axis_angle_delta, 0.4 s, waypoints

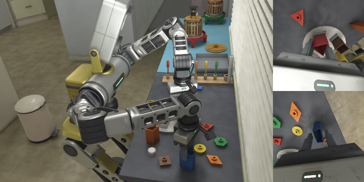R 465 -239 75, 0 0 -100, -25 -97 1, 42. L 399 -18 97, 0 0 -100, -89 -46 0, 41. Base. Camera 586 -871 765, -34 76 -55, 93 35 -10

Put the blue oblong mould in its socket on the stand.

right position: 0.0 0.0 -1.6; rotation: 0.47 -0.88 -0.05 0.1; gripper: 2.3
left position: 0.0 0.0 -2.1; rotation: -0.76 0.64 0.10 0.1; gripper: 3.6
base: 0.0 0.0 0.0
